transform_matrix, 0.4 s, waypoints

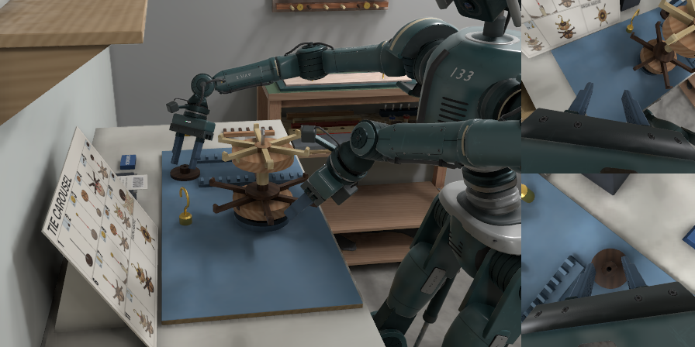R 597 -431 50, 33 34 -88, 71 -70 0, 48. L 446 113 196, 43 -47 -78, -74 -67 -1, 52. Base. Camera 759 1068 756, -22 -87 -44, -97 24 1
right matrix: 0.621 0.712 0.327 0.597 0.628 -0.702 0.335 -0.431 0.468 -0.003 -0.884 0.050; gripper: 0.048
left matrix: 0.517 -0.743 0.426 0.446 -0.579 -0.670 -0.465 0.113 0.631 -0.006 -0.776 0.196; gripper: 0.052
base: 0.000 0.000 0.000

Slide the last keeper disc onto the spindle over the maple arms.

right matrix: 0.621 0.713 0.327 0.597 0.629 -0.702 0.335 -0.431 0.468 -0.003 -0.884 0.038
left matrix: 0.516 -0.743 0.426 0.446 -0.579 -0.670 -0.465 0.113 0.631 -0.007 -0.776 0.196
